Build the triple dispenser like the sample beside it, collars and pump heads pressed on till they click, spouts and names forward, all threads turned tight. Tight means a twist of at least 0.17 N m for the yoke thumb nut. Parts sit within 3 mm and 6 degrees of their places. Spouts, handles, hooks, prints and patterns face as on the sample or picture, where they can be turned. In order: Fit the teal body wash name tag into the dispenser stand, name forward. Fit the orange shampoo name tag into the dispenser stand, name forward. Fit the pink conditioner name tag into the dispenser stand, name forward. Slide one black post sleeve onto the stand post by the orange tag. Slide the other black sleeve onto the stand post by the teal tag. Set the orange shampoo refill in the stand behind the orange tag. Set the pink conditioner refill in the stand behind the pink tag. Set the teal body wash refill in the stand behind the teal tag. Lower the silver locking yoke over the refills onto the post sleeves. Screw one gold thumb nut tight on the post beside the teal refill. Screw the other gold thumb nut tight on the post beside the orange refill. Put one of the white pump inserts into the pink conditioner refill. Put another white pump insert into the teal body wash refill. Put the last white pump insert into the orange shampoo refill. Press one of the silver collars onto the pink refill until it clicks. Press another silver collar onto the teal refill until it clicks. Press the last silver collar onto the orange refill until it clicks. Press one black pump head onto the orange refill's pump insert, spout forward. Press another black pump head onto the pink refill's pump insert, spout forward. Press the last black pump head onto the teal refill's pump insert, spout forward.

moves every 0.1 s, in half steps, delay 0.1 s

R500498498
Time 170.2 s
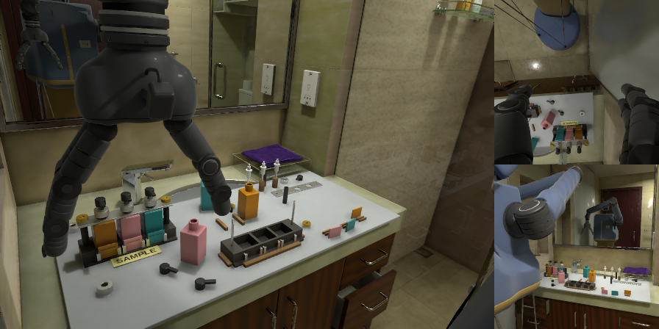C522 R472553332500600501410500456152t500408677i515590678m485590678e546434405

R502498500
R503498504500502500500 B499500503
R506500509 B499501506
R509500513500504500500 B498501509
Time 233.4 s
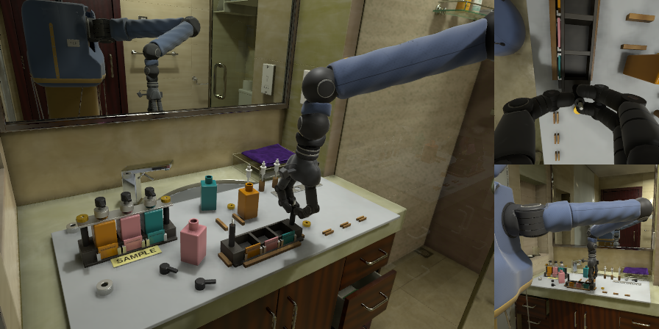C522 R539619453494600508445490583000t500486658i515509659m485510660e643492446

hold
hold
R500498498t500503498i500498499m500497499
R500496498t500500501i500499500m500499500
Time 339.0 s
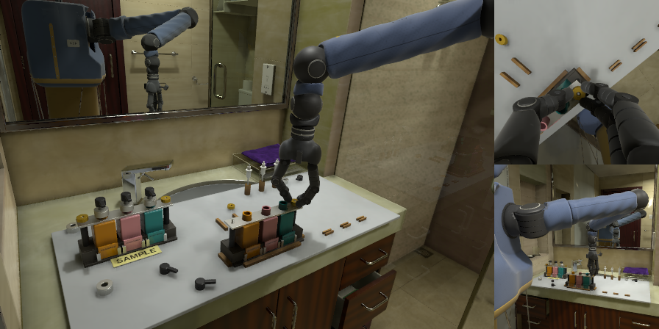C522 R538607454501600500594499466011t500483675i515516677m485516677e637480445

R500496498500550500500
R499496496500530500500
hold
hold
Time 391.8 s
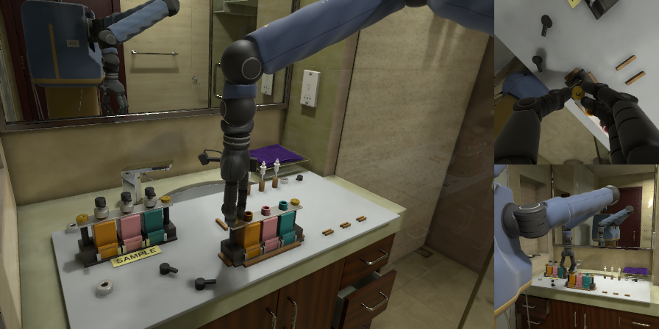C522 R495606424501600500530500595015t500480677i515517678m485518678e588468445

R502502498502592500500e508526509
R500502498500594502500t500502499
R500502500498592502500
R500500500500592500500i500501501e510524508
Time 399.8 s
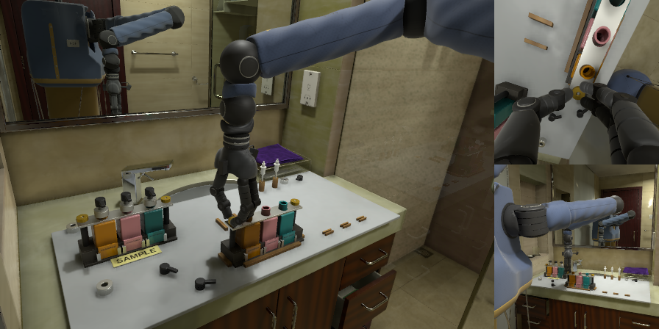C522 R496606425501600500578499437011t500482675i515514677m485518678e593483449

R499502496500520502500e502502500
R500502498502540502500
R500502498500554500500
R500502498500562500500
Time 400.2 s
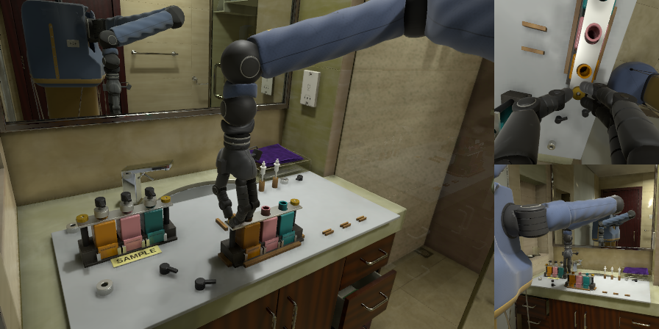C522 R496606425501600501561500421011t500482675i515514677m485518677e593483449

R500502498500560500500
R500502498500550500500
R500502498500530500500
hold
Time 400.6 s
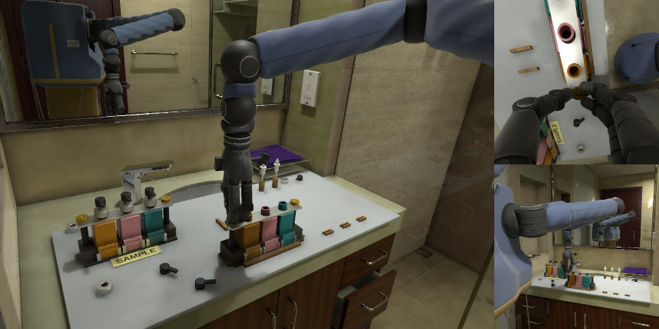C522 R496606426501600500530500405012t500482675i515514677m485518678e594486450

hold
R499502496500520500500e493476495
R501502496500540500500e491470494
R502500498502556500500
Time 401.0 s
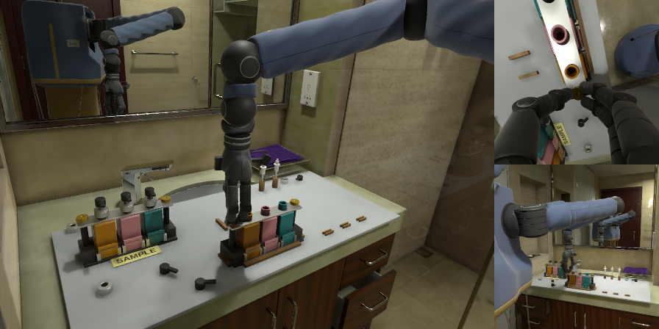C522 R496606425501600500517500401012t500482675i515513677m485519678e593481449

R502502498500564500500i500503501m500493498
R500502498500560500500e505514503
R500502498500550500500i500506502
R497500496500530500500t500503499m500490496
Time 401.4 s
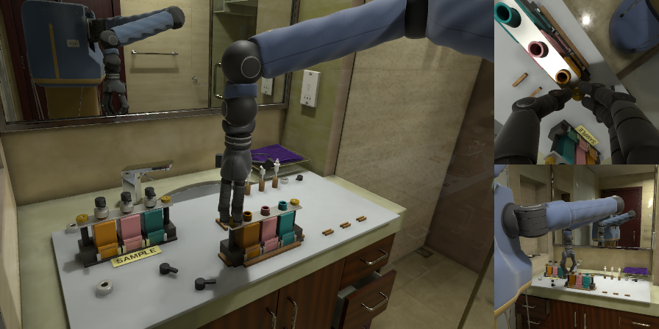C522 R497606425501600500476501403011t500482675i515511676m485520678e594483449

Rt500504499i500506502m500488496
Rt500505499i500505502
R498500498502502502500
hold
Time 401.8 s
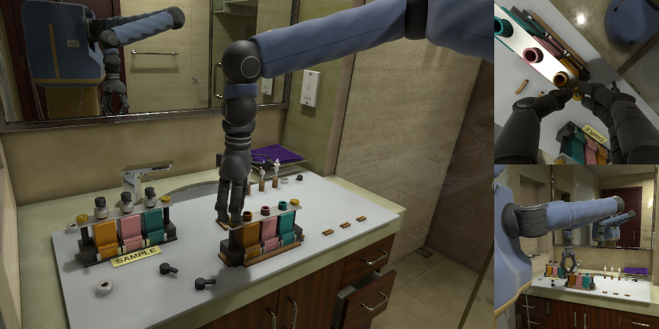C522 R497606425501600500471501404011t500482676i515511676m485520678e594483449

Rm500488496
R498502498500500500500t500503499i500504502m500491497
Rt500501499i500501500m500497499
Rt500499500m500501500
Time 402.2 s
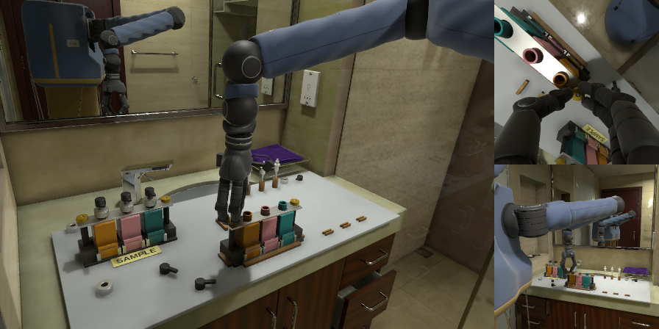C522 R497606425501600501471501404011t500482676i515511676m485520678e594483449

Rt500498500i500503500m500502500
Rt500497500i500505501m500503500
Rt500495500i500506501m500504500
Rt500494500i500513502m500505500
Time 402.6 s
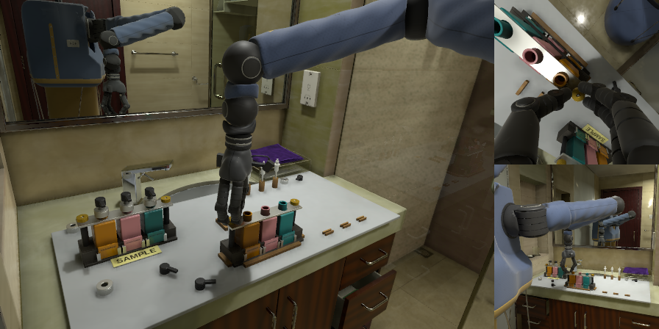C522 R497607425501600500470501404016t500479676i515512675m485524678e594483449

Rt500496501i500516503
Rt500497501i500517504m500501500
Ri500507502m500498500
Ri500500501
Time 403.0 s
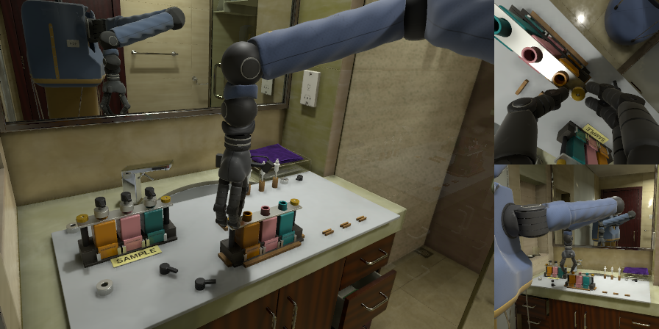C522 R496607425501600501471501404030t500474677i515528678m485526678e594484449

Ri500497500
hold
hold
R497490496500472500500t500501500
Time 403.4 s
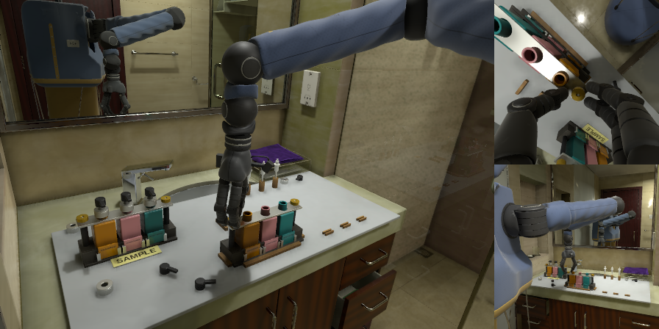C522 R496607425501600501471501404028t500474677i515525678m485525678e594484449

R497482496500444500500t500504499i500496499m500498500
R497478496500422500500t500501500i500498500e499478496
R500480498500412500500t500505499i500495499m500497500e497474495
R497486496502406500500t500499500i500499500m500499500e495476495
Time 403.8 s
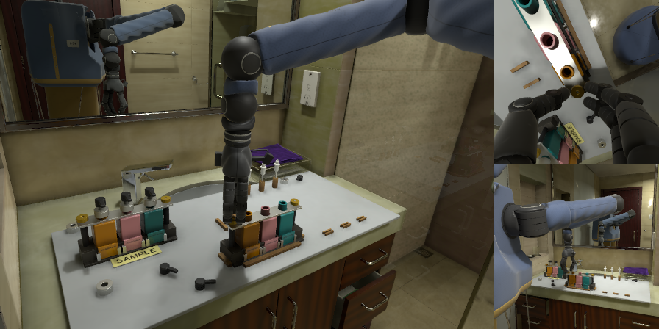C522 R496603425501600500521500402024t500477676i515523678m485523678e594479448

R497494496502406500500i500501500e491486496
R497496496500416500500m500501500
R497496496500432500500i500501500
R501498496500460500500
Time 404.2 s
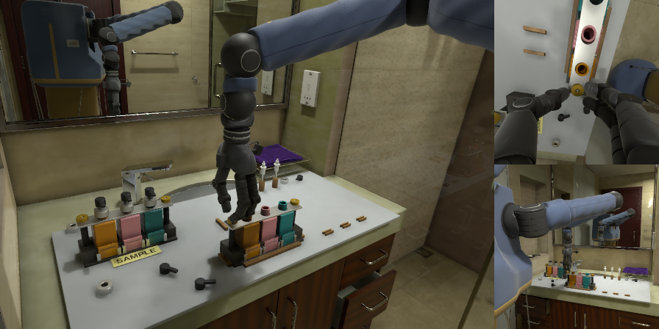C522 R495603425501600501573500432025t500476676i515523678m485523678e592476448

R501498496500486500500
hold
R500498498500500500500
hold
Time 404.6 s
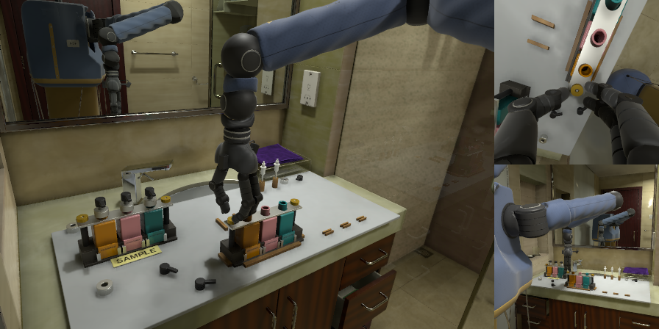C522 R496603425501600500578500437025t500475676i515523678m485523678e592476448

hold
R499510496e496504501
R497522496
R497522496
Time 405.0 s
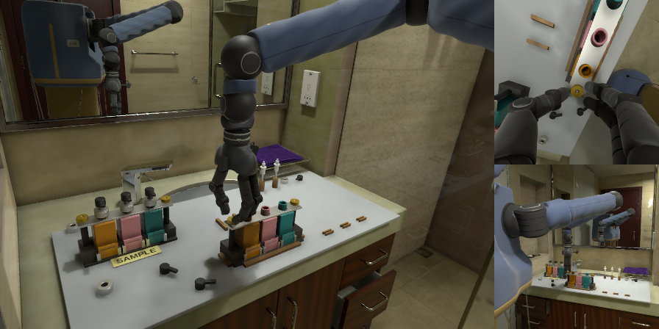C522 R495606425501600500578500437025t500475676i515523678m485523678e591476448

R498510498
R500502498
hold
hold
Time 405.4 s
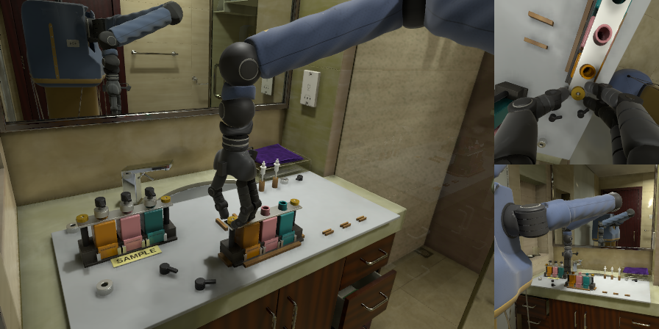C522 R495607425501600500578500437025t500475676i515523678m485523678e591477448

R500498498t500503500i500497500m500496500
R500496498t500504500
Rt500504500i500496500m500501500
Rt500504501i500496501
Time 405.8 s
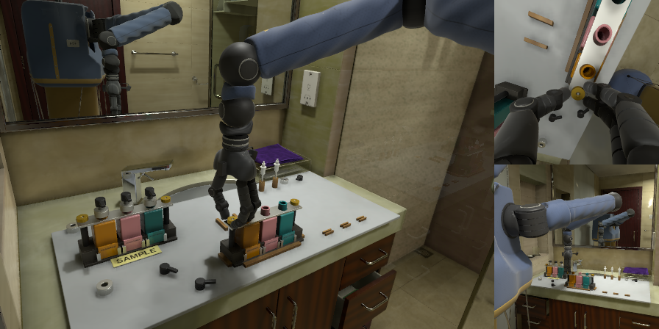C522 R495607425501600500578500437021t500479676i515520678m485523679e591477448

Rt500499500
Rt500505498i500496499m500494499
Rt500517492i500488494m500485495
Rt500528486i500480490m500477491
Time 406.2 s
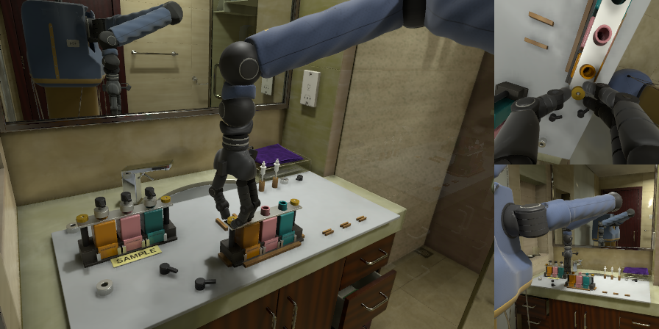C522 R495607425501600500578500437015t500481676i515518678m485519677e591477448

R501496496500504500500t500522490i500483493m500485494
R501496496502520500500t500517493i500487495m500488496
R501496496502538500500t500519491i500485494m500486495
R502496498500554500500t500522490i500483493m500483494
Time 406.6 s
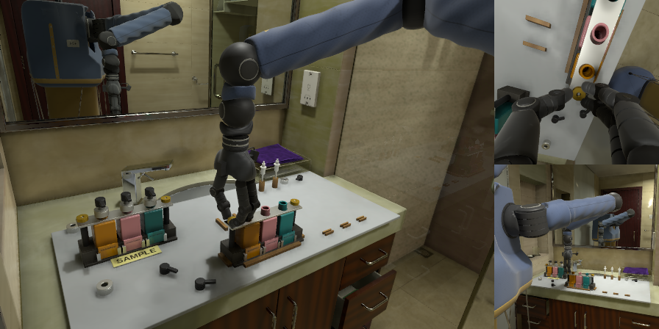C522 R495607425501600501569500427014t500482675i515517677m485519677e591478448

R502496498500562500500t500525487i500480491m500481492e505514503
R502496498500560500500t500526486i500480491m500479491
R499496496500548500500t500527487i500480492m500478491
R499496496500530500500t500526487i500480491
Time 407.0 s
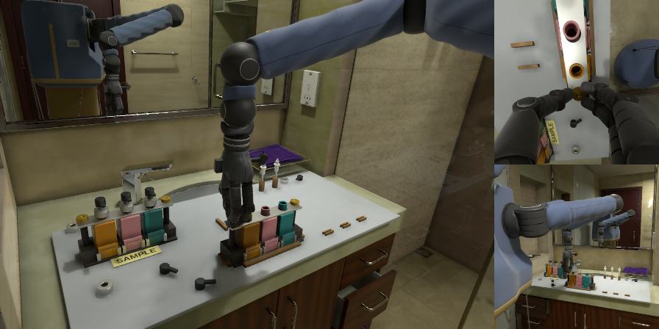C522 R496607426501600501534501406011t500484674i515516677m485519677e592481449

hold
hold
hold
R499496496500512500500
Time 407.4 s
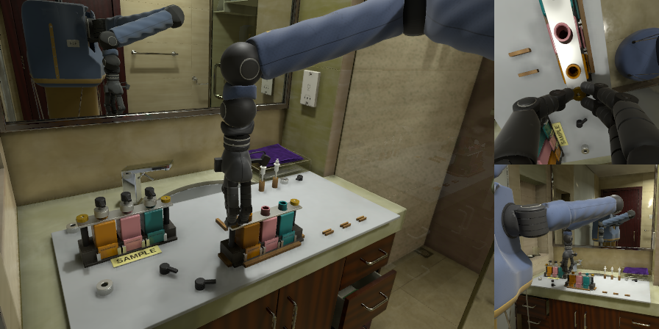C522 R496607426501600501529501404011t500484675i515516677m485518677e592481449

R499496496500524500500
R499496496500528500500e502506502
R499496496500526500500
R499496496500518500500
